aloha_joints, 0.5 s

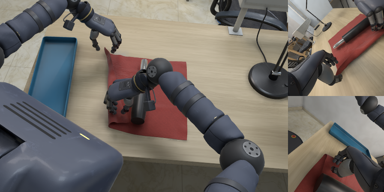R joints 76 5 -85 75 106 -65 -55, 455 138 33, -1 2 -100, -46 89 3, 12, tips 15 33 125, 21 60 125, 4 61 125, -13 61 122, -27 63 109. L joints 68 48 -59 62 102 -73 -57, 636 320 61, 1 -3 -100, -45 89 -3, 40, tips 15 -19 124, 21 -74 125, 4 -74 126, -12 -75 122, -28 -76 110. Torso joints 575. Camera 30 -152 821, 53 26 -81, 52 -85 7
[1.180, 0.832, -1.021, 1.082, 1.783, -1.273, -1.003, 0.41, 0.015, -0.019, 0.124, 0.021, -0.074, 0.125, 0.004, -0.074, 0.126, -0.012, -0.075, 0.122, -0.028, -0.076, 0.110, 1.323, 0.091, -1.484, 1.308, 1.855, -1.140, -0.961, 0.13, 0.015, 0.033, 0.125, 0.021, 0.060, 0.125, 0.004, 0.061, 0.125, -0.013, 0.061, 0.122, -0.027, 0.063, 0.109, 0.575]

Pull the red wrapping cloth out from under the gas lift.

[1.181, 0.831, -1.021, 1.079, 1.783, -1.275, -1.004, 0.41, 0.015, -0.019, 0.124, 0.021, -0.074, 0.125, 0.004, -0.074, 0.125, -0.012, -0.075, 0.121, -0.028, -0.077, 0.110, 1.296, 0.089, -1.494, 1.296, 1.839, -1.125, -0.980, 0.13, 0.015, 0.033, 0.125, 0.021, 0.061, 0.125, 0.004, 0.061, 0.125, -0.013, 0.061, 0.122, -0.027, 0.063, 0.109, 0.575]
